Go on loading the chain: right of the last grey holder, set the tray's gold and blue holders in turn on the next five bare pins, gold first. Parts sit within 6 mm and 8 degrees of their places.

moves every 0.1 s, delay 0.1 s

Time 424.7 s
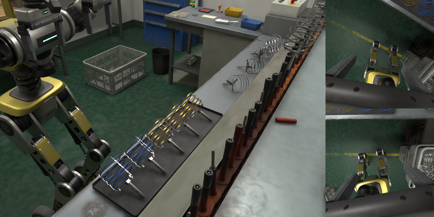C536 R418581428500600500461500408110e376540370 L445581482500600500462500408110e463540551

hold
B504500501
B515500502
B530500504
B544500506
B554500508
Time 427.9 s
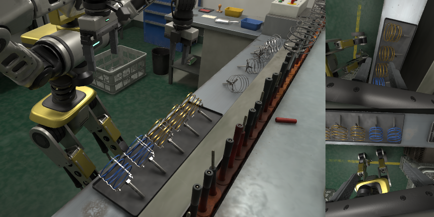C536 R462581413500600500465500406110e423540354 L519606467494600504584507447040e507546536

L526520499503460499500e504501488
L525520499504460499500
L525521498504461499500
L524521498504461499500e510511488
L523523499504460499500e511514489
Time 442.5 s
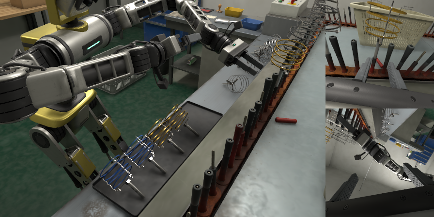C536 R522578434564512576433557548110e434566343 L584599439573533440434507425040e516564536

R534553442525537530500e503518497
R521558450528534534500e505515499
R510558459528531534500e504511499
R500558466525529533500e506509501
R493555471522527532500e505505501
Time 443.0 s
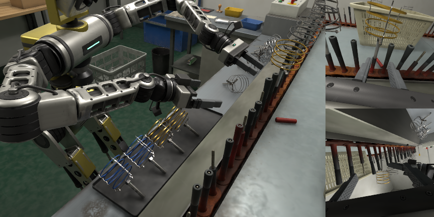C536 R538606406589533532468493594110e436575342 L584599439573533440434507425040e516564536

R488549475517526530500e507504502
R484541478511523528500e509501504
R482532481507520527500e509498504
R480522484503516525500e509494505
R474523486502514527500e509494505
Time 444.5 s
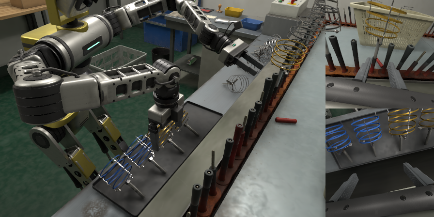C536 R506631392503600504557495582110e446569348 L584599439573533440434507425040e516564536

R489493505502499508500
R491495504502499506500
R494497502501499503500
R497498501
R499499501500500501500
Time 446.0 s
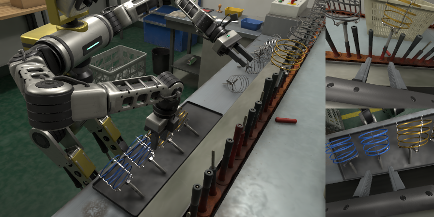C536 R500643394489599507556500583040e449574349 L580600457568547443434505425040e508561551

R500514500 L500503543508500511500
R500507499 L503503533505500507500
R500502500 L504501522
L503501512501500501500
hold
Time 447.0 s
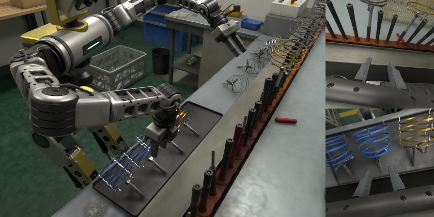C536 R500652395490599507556500583040e451578349 L580601478559563449433503426040e502565562

R495544504500501500496
R497531503
R499516501
R500506500
hold
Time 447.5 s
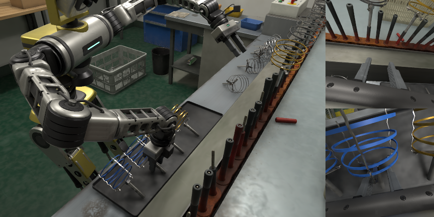C536 R498670396489599508557500582032e453586350 L580601478559563449433503426040e502565562

R500500500
R499500500500500500468
hold
R500500500
hold
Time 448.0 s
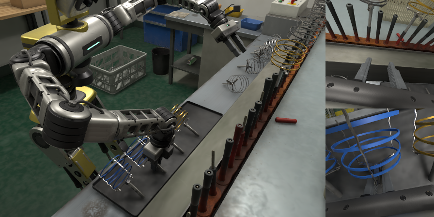C536 R498671396489599507557500582011e453586350 L580601478559563449433503426040e502565562

hold
hold
R500488500
R501475500
R503460501
R504451502500503499500e495476499
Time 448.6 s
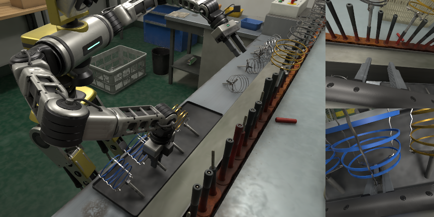C536 R499665396490599507557500582011e452584349 L580601478559563449433503426040e502565562

R507450502497513495500e493472499
R509454502494524492500e492471500
R510461502494532489500
R510467501495536486500
R510471500497538485500
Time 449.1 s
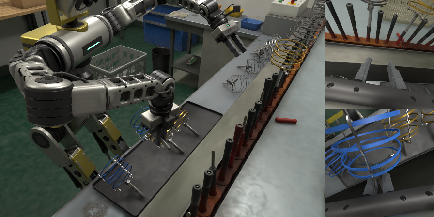C536 R502641397503600502580497560011e448570349 L580601478559563449433503426040e502565562

R510472500500538484500
R511473501502537483500e493483502
R511473501503536482500
R511472501505535481500
R512472500507535480500
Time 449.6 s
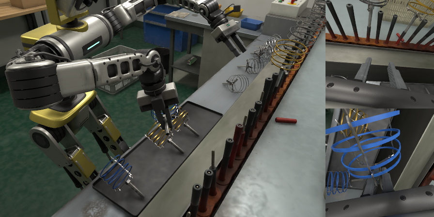C536 R508626398531595490595468497011e444562349 L580601478559563449433503426040e502565562

R513472500510534480500
R513472500511533479500e498490504
R513472500513532478500e499490504
R514471500514530476500
R515472499516529475500
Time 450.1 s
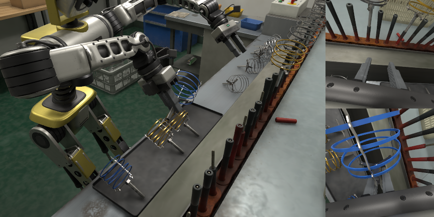C536 R515611398556580479556445439011e443557351 L580601478559563449433503426040e502565562

R516473498518527475500
R517473499520525475500
R517473498521524474500
R519474497522522473500e507503503
R522474495522519473500e508505504
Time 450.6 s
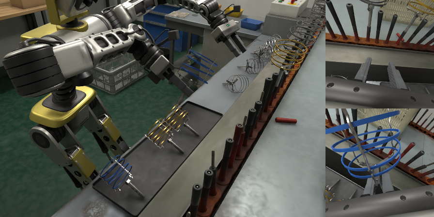C536 R524596397576558470494461408011e445557352 L580601478559563449433503426040e502565562

R526477492520516476500e509508502
R528480491517512480500e510509502
R525487491510507487500e508506502
R518494492504503494500
R509498496
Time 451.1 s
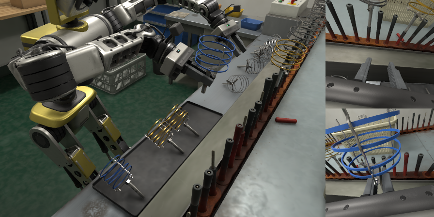C536 R537584393586537464461502408011e450560353 L580601478559563449433503426040e502564562

hold
hold
hold
hold
R509497507500501500500
R519495513500502499500
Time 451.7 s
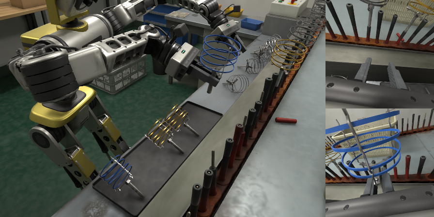C536 R539584392586536464461503408011e450561353 L580601478559563449433503426040e502565562

R533493516499505497500
R543492514498508495500e536498537
R549494509498510494500e536501541
R550496504498510494500e533506541
R547499498499508495500e528510536
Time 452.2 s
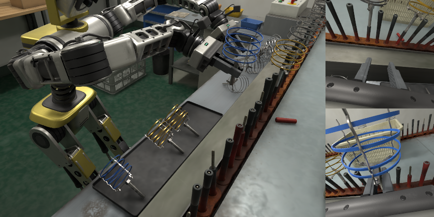C536 R558581399583531454450504413011e466560369 L580601478559563449433503426040e502565562

R541502495499506496500e521511530
R530503493499503497500
R519504494
R509502496
hold
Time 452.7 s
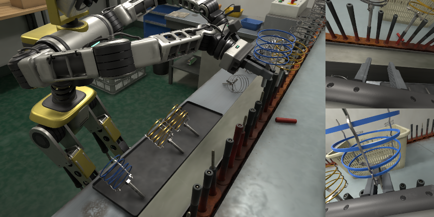C536 R577582397580525446443506418011e476565383 L580601478559563449433503426040e502565562

hold
hold
R500505500
R500510500500501500500
R500513500
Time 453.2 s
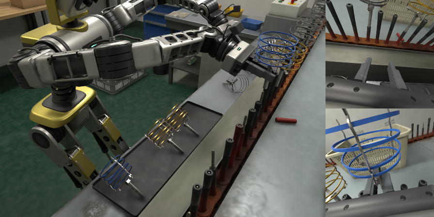C536 R578583397580525446443506418011e476566383 L580601478559563449433503426040e502565562

R500512500
R500508500
hold
hold
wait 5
R501515500
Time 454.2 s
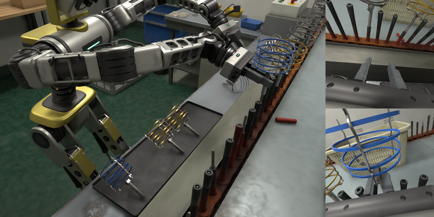C536 R578587397580525445442506419011e477568384 L580601478559563449433503426040e502565562

R501529500e503512500
R501530500e503511501
R501519500
R501510500
hold
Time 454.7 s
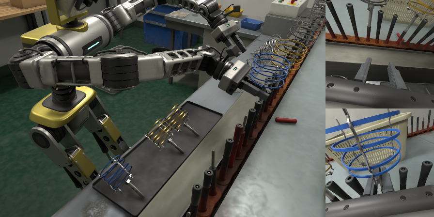C536 R578598398580525445442506419011e478573384 L580601478559563449433503426040e502565562

R500501499
hold
R500501499500500500510
R500501499500500500508
R499500501
R492500507
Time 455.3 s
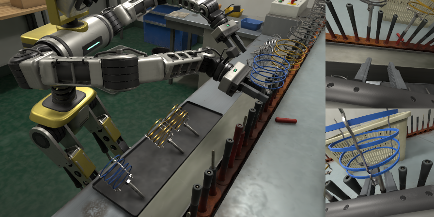C536 R578599397580525445442506419019e478573384 L580601478559563449433503426040e502565562

R483500513
R473499520
R467499524500500500521e496491496
R471499520e498492499
R480500514e499495500
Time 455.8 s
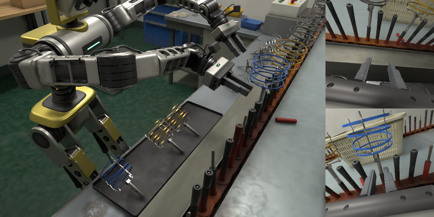C536 R565599406580525445443506418034e477571382 L580601478559563449433503426040e502565562

R490500507
hold
hold
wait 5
R500501501
hold
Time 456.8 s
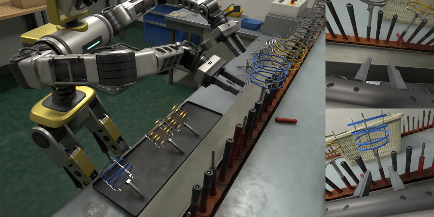C536 R562599409580525445442506419040e476570382 L580601478559563449433503426040e502565562

R500500501
hold
hold
R491501507498499503500
R483504514495497508500
R480507518490493518500
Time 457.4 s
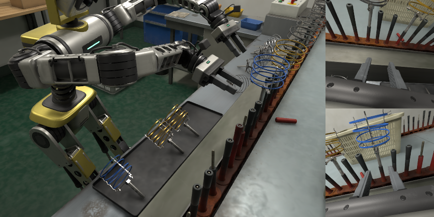C536 R559599411580526446443502418040e477570382 L580601478559563449433503426040e502565562

R482510518485490528500
R485512517482487533500e498483508
R487512515482484533500e498484508
R488512514483482532500e497487505
R489513513485480531500
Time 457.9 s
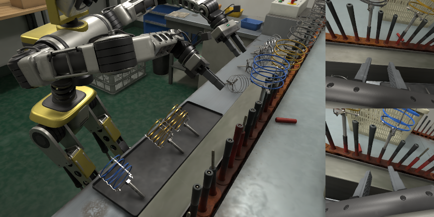C536 R550605420571551452475454415040e476563385 L580601478559563449433503426040e502565562

R490514513486478531500
R491514513486476530500
R491515513487474529500
R491516513489472528500
R491516512491471527500
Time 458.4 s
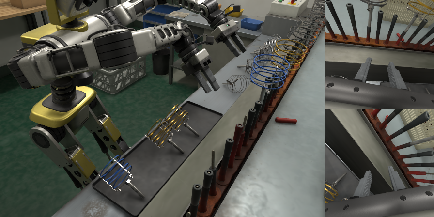C536 R545613427555575463542437434040e476561387 L580601478559563449433503426040e502565562

R491516511492470526500
R492517511494468524500
R493517511495467523500e503508502
R493516510497466522500
R493517510498465521500
